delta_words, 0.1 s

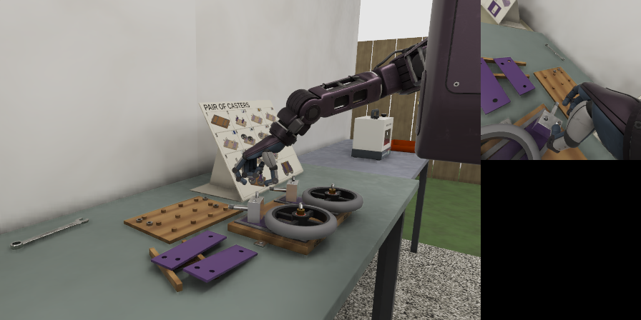R 36 208 703, -3 98 -17, -96 2 27, 24, tips 13 14 91, 14 65 91, 5 37 63, -8 34 55, -18 33 50. Base. Camera 307, 0 21 98, 100 -1 0

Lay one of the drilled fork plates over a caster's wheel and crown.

R up 10 tipaway 0 open 1t500500500i500501500m500500500r500500500l501500499 B500500500
